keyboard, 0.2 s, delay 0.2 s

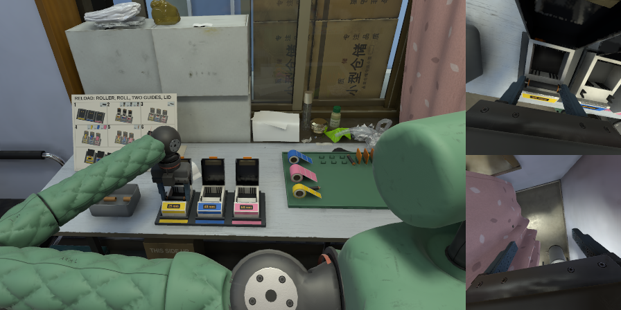R 843 450 922, 0 100 0, 100 0 -6, 110. L -210 663 764, 0 100 0, 100 0 -7, 69. Base. Camera 726, -2 56 83, 100 4 0

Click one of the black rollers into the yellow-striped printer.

R> s1 L> r1 s1 x10
